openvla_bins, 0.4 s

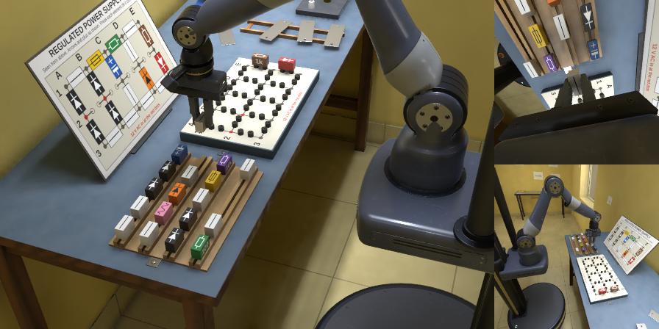R -97 -98 1425, 4 78 63, -93 -20 31, 19. Base. Camera 909, -4 -78 -62

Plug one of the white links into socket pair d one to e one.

144 83 179 127 129 127 22 128 128 128
